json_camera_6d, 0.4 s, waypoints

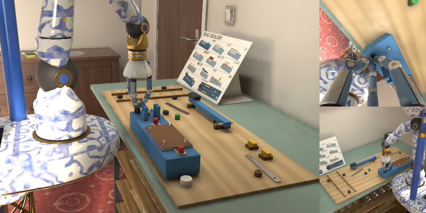R -74 -11 1160, -2 95 32, 70 24 -68, 2, tips 0 -9 147, 9 4 147, -7 4 147. Base. Camera 470, 2 -95 -32
{"arm": {"position": [-0.074, -0.011, 1.160], "rotation": [0.718, -0.207, 0.664, 0.695, 0.241, -0.677], "gripper": 0.002, "thumb": [0.000, -0.009, 0.147], "index": [0.009, 0.004, 0.147], "middle": [-0.007, 0.004, 0.147]}, "base": [0.000, 0.000, 0.000]}

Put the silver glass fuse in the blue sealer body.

{"arm": {"position": [-0.074, -0.011, 1.160], "rotation": [0.718, -0.207, 0.664, 0.695, 0.241, -0.677], "gripper": 0.002, "thumb": [0.000, -0.010, 0.147], "index": [0.010, 0.004, 0.147], "middle": [-0.008, 0.004, 0.147]}, "base": [0.000, 0.000, 0.000]}
